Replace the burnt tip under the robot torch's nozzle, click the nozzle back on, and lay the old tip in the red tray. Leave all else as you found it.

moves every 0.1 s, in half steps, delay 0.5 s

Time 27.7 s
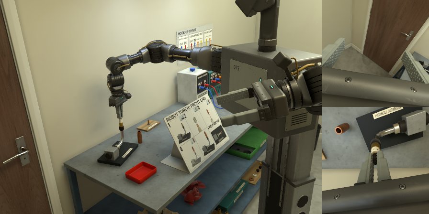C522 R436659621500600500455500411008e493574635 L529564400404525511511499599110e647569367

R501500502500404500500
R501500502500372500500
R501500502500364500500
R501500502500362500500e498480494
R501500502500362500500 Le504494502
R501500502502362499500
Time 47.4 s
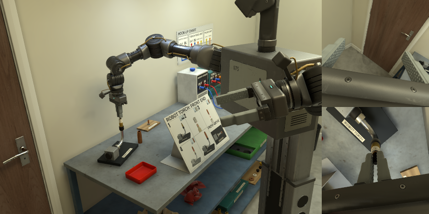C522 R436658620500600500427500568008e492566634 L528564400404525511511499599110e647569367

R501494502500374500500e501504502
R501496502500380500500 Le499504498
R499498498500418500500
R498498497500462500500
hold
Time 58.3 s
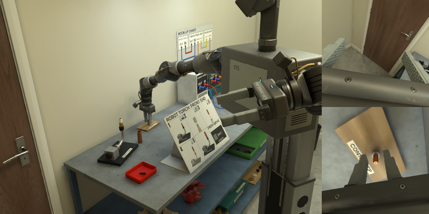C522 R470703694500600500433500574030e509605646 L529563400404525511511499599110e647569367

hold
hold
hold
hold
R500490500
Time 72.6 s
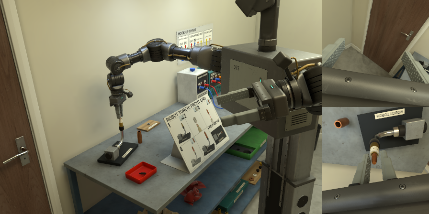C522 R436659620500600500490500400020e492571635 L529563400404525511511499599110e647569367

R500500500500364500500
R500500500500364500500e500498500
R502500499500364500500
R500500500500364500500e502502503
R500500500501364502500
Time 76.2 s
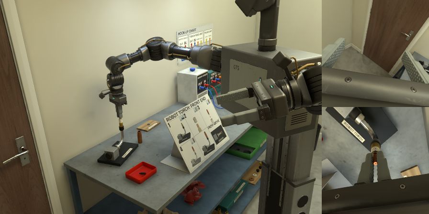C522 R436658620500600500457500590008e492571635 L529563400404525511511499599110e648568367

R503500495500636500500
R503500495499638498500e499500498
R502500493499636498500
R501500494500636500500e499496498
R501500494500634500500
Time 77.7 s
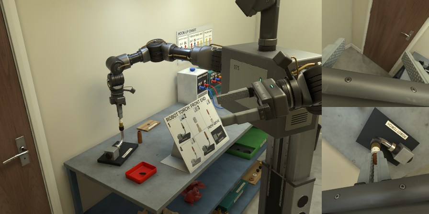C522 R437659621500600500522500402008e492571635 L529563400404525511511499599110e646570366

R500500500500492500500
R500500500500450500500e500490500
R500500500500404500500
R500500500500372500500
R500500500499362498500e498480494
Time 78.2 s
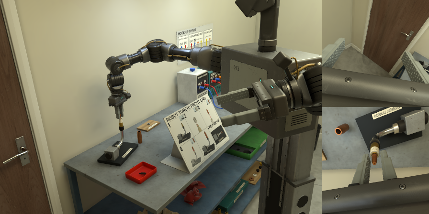C522 R436659620500600500452500412020e492572635 L529564400404525511511499599110e647569367

R500498500499362498500
R500498500500362500500
R500500500500364500500
R500500500500364500500
R500500500500364500500e500500500
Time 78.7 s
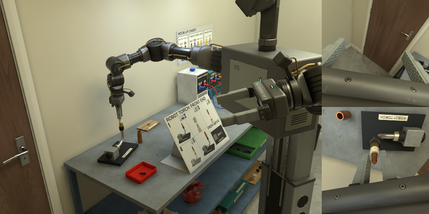C522 R436659620500600500512500401020e492570634 L529563400404525511511499599110e647569367

R500500500500362500500
R500500500500364500500e502504503
R500500500500364500500 Le500498500
R500500500500364500500e502502503
R500500500500362500500 Le504494502
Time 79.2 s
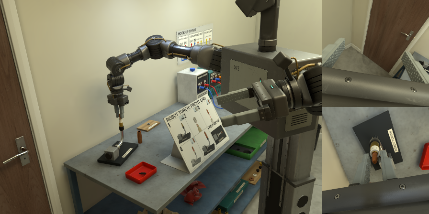C522 R436659620500600500595500468020e492567633 L529563400404525511511499599110e647569367

R501500502500364500500e501512504
R500498500500362500500 Le504494502
R501500502500362500500
R500500500500362500500e500500500
R500500500500364500500
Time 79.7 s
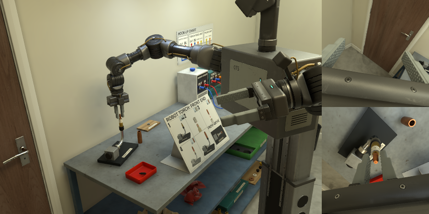C522 R436659620500600500570500571020e492567633 L529563400404525511511499599110e647570367

R500500500500364500500
R500500500500364500500e500500500
R500498500500362500500
R501500502499362498500
R500500500499372498480
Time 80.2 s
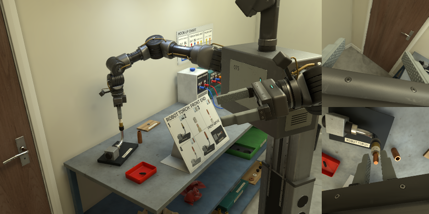C522 R436659620500600500467500594020e492567634 L529563400404525511511499599110e647569367

R500500500500414500500
R502500499500460500500
hold
R500500500500508500500
R500500500500550500500
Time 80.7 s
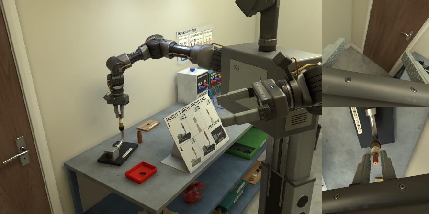C522 R436659620500600500401500511020e491566633 L529563400404525511511499599110e647569367

R500500500500598500500
R500500500500628500500
R500500500500636500500
R502500499500638500500
R502500499500636500500
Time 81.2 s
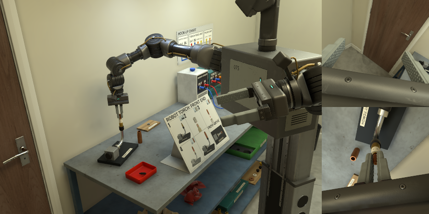C522 R436659620500600500401500487008e492566633 L529563400404525511511499599110e647569367

R502500499500638500500
R502500499500638500500
R503500498500636500500e501502502
R503500498500638500500
R502500496500636500500e498492494
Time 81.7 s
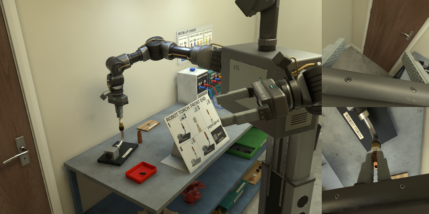C522 R436659620500600500438500578008e492570634 L529563400404525511511499599110e647569367

R502500496500636500500
R502500496500638500500
R502500496500638500500e500502500
R502500496500636500500
R501500494500634500500e498494497
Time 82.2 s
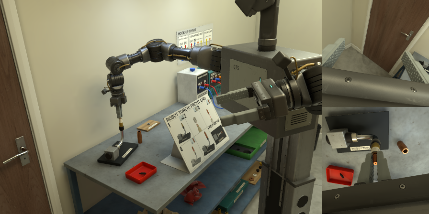C522 R436659621500600500544500590008e492572635 L529563400404525511511499599110e647569367

R501500494500636500500 Le500502500
R501500494500638500500e499496498
R499500496500638500500e498496497 Le494506499
R499500496500636500500
R499500496500636500500e500498500
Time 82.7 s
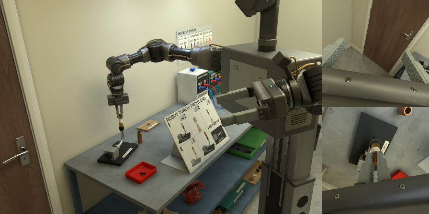C522 R436659621500600500600500500008e492572635 L529563400404525511511499599110e647568367

R499500496500638500500
R498500497500638500500e499494498
R498500497500628500514
R498500497500586500512
R498500497500540500500
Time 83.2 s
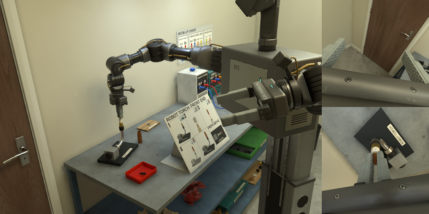C522 R437659621500600500544500410008e492572635 L529564400404525511511499599110e647569367

hold
hold
hold
hold
hold
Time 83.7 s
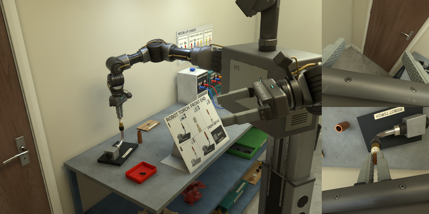C522 R437659620500600500454500411008e492572635 L529563400404525511511499599110e647569367

hold
hold
hold
hold
R501498502
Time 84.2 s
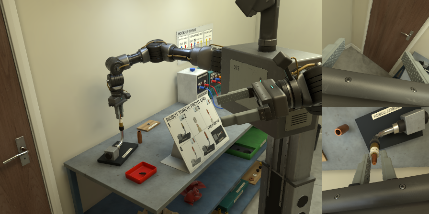C522 R436659620500600500452500412020e492573634 L529564400404525511511499599110e647569367

hold
hold
hold
R500500500500450500500e501490502
R500500500500400500500
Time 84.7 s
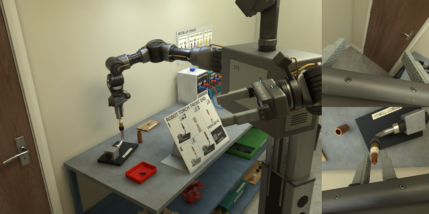C522 R436659620500600500452500412020e492572635 L529563400404525511511499599110e647569367

R500500500500368500500
R502500499500364500500e499480496
R502500499500364500500
R500500500500362500500
R500500500500362500500
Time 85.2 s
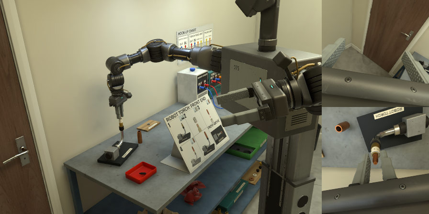C522 R436659620500600500479500402020e492571635 L529563400404525511511499599110e647569367

R500500500500364500500
R500500500500362500500e500500500
R500500500500362500500
R500500500500364500500e500510503
R500498500500364500500 Le503498500
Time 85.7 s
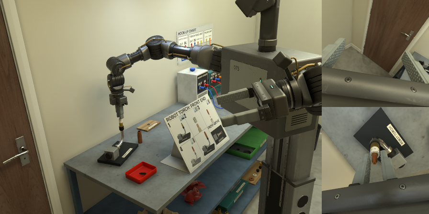C522 R436659620500600500579500438020e492568634 L529563400404525511511499599110e647569367

R501500502500364500500
R501500502500362500500
R500498500500362500500e500500500
R500498500500364500500
R500502500500364500500e500504500
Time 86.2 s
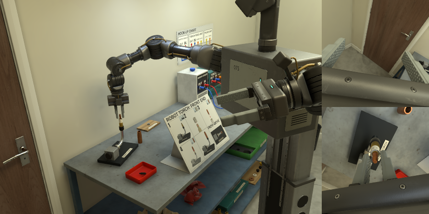C522 R436659620500600500590500544020e492568634 L529563400404525511511499599110e648568367

R500500500500364500500 Le503498500
R500500500500362500500e501502502
R500498500500362500500 Le504494502
R501502502500362500500e501504502
R500500500500364500500e501504502 Le503496500
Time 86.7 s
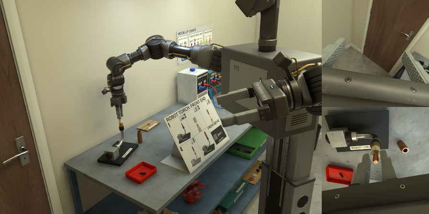C522 R436659620500600500500500600020e492567634 L529563400404525511511499599110e647569367

R500500500500364500500
R500498500500372500480
R500500500500412500500
hold
R500500500500492500500
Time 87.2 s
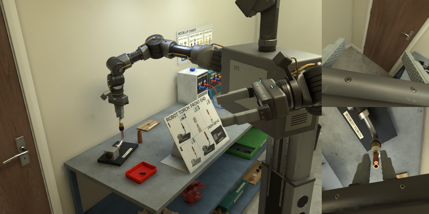C522 R437659620500600500410500543020e492567634 L529564400404525511511498599110e647570367

R502500499499508498500
R502500499500550500500
R502500499500596500500
R502500499500628500500
R503500500500636500500
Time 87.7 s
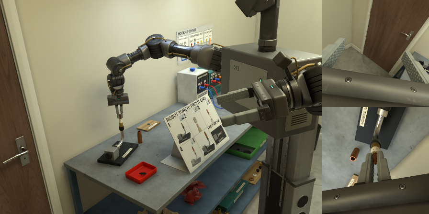C522 R436659620500600500401500484008e492566634 L529563400404525511511499599110e647569367

R503500500500636500500
R503500500500636500500
R504500499500636500500e500508500
R503500498500638500500
R503500498500636500500e500500500
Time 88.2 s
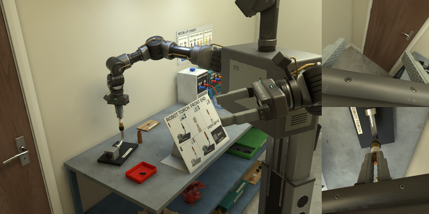C522 R436659620500600500416500554008e492569634 L529563400404525511511499599110e647569367

R503500498500638500500
R503500498500636500500e501500502
R503500498500638500500
R503500498500638500500e501500502
R503500498500638500500e500498500
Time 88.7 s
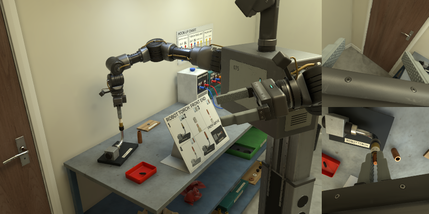C522 R436659621500600500512500599008e492572635 L529563400404525511511499599110e647569367

R503500498500636500500
R502500496500636500500e500498500
R502500496500636500500
R502500496500636500500e500498500
R502500496500636500500e500496500
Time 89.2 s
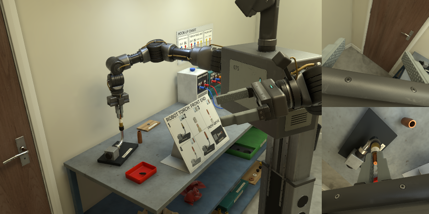C522 R436659621500600500594500533008e492572635 L529563400404525511511499599110e647569367

R500500497500638500500
R500500497500638500500e500498500
R502500499500630500500
R503500498500588500500
hold
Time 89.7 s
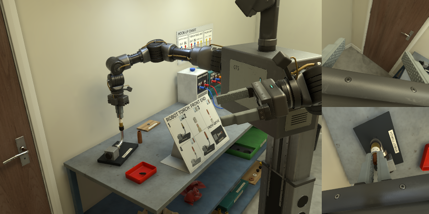C522 R436659621500600500572500430008e492572635 L529563400404525511511499599110e647568367

R500500497
R500500497500502500500
hold
hold
R500500497500548500500e501492502
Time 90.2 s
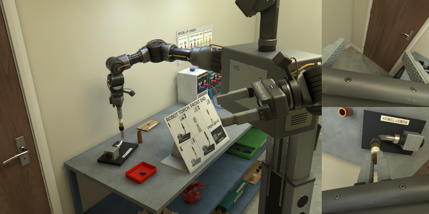C522 R436659621500600500496500400008e492573635 L529563400404525511511499599110e647569367

R500500497500588500500
R500500497500580500500
R499500498500538500500
hold
hold
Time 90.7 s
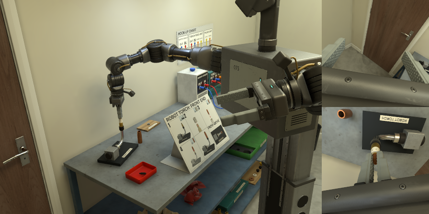C522 R437659621500600500487500401008e492572635 L529563400404525511511499599110e647569367

R500500500500502500522
hold
hold
hold
R500500500
hold
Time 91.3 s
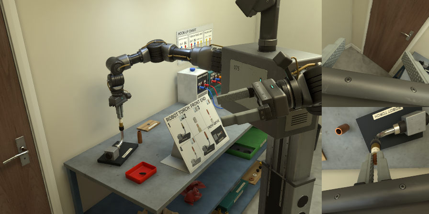C522 R437659620500600500454500411008e492573635 L529563400404525511511499599110e647569367

R500496500
R500476500e503480500
R500454500501498502530e505468503 Le502502499
R503440500501488502500e512460509
R508444501504472505500e517464515
R517468505508446514500e536470536
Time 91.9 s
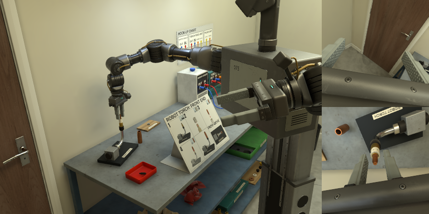C522 R437659620500600500453500412030e492573635 L529563400404525511511499599110e647569367

R525490509517422522500e551494554
R529510511527410527500
R529520510532410528500
R529526511539414523500
R531532511546416520500
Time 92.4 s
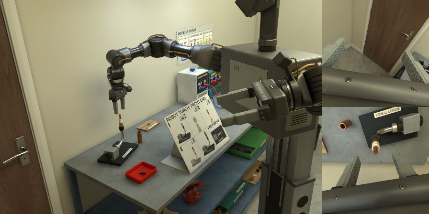C522 R438648620496600502469501405060e496565638 L529563400404525511511499599110e647569367

R534536511554416513500
R537542511560416509500
R540546515566416499500
R541550516569416491500
R540552519571418480500e480532485
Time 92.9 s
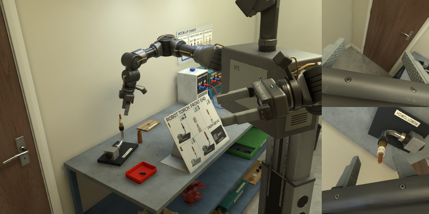C522 R445653623469594517537528411060e508570650 L529563400404525511511499599110e647569367

R542556518570418473500e476534483
R543560519566422461500e475532479 Le500500500
R542562518564422452500e475532481
R537562521560424447500e481532482 Le505492503
R533562522555426447500e487532487
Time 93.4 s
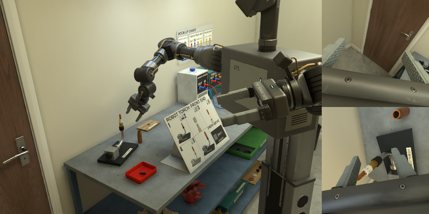C522 R454664627452580536579557479060e507576650 L529563400404525511511499599110e647569367

R519552524541444458500e499532498
R504536518523466474500e510524503
R497522512510486490500e507512505
Re505506503
hold
